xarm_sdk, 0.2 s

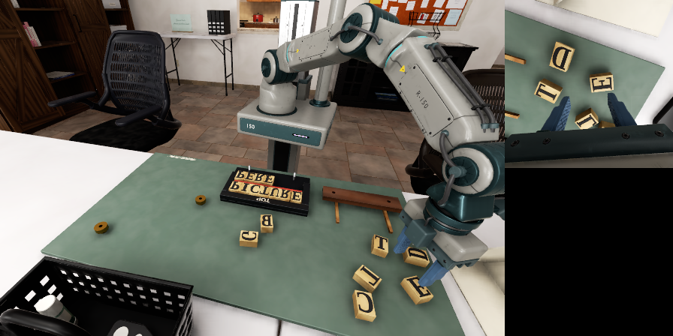R 570 451 79, 0 -1 -100, 84 54 -1, 58. Base. Camera 927 263 476, -75 -32 -57, -40 92 1
arm.set_servo_cartesian([570.0, 451.0, 78.7, -179.6, 0.7, 122.8])
arm.set_gripper_position(447)
base.move(0.0, 0.0, 0.0)

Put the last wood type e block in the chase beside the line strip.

arm.set_servo_cartesian([583.3, 474.0, 68.8, -179.8, 0.3, 124.6])
